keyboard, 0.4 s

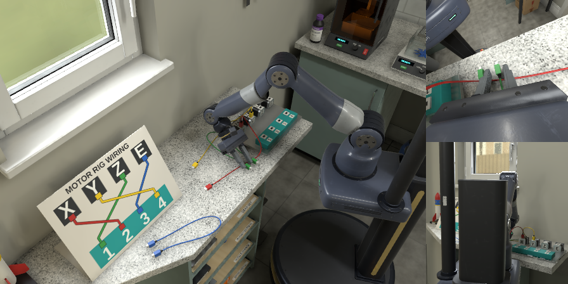R 129 1161 1048, 54 65 -53, -70 0 -71, 28. Base. Camera 1180, 0 71 71, 100 0 0

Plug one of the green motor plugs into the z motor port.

> f1 x28
